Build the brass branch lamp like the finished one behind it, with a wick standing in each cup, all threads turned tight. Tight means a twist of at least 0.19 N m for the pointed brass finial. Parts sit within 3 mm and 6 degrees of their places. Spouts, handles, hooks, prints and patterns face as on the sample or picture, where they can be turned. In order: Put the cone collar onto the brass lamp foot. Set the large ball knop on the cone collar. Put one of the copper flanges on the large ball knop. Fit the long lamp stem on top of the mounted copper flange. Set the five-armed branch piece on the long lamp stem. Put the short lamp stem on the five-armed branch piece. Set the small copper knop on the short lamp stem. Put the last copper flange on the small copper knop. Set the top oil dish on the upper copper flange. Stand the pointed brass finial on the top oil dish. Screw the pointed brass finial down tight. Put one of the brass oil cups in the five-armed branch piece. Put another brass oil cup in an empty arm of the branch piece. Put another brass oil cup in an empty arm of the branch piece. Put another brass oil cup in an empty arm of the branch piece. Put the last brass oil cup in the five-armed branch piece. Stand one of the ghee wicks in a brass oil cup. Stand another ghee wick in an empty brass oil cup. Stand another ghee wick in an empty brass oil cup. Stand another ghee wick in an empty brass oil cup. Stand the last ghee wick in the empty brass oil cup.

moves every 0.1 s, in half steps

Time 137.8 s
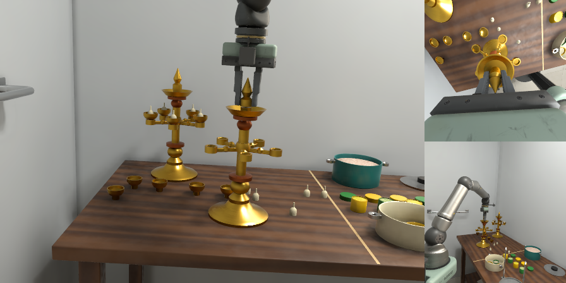C513 R519528469500600500597500478026e576449401

R500500500500564500500
R500500500500592500500
R500500500500600500500
R502500499500600500500
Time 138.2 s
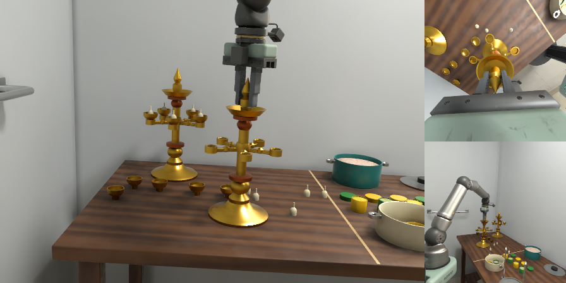C513 R519528469500600500574500432026e573448399

R502500499500600500500
R502500499500602500500
R502500499500602500500
R502500499500600500500
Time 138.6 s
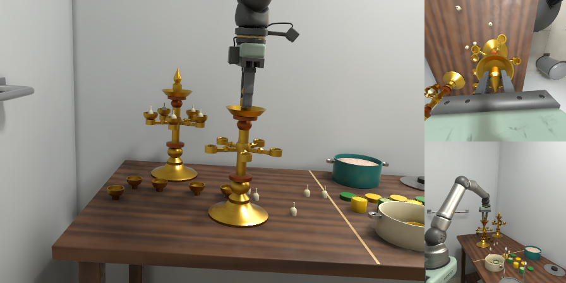C513 R519528469500600500495500400026e570448397

R502500499500600500500
R502500499499602498500
R502500499499602498500
R502500499500602500500
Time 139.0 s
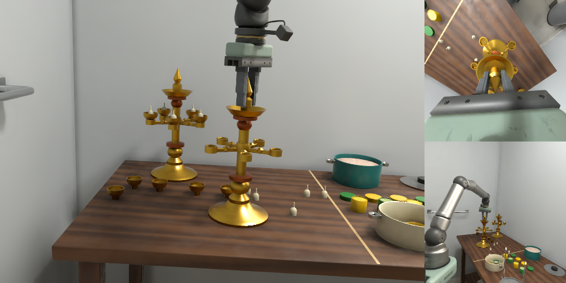C513 R519528469500600500427500432026e567448395

R502500499500600500500
R502500499500600500500
R502500499500602500500
R502500499500602500500
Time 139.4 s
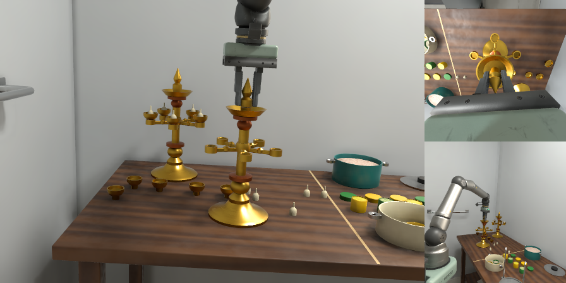C513 R519528469500600500400500503026e564448393

R502500499500600500500
R501500497500600500500
R501500497500602500500
R499500498500602500500
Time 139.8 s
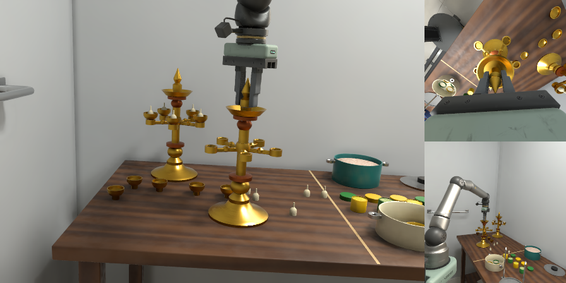C513 R519528469500600500424500565026e561449391

R500500500500600500500
R500500500500600500500
R500500500500602500500
R500500500500600500500
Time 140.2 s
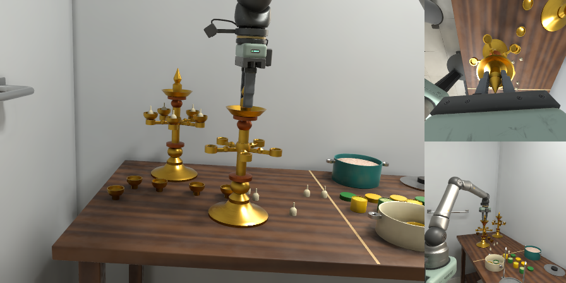C513 R519528469500600500501500600026e557449389

R500500500500600500500
R500500500500602500500
R500500500500602500500
R500500500500578500500
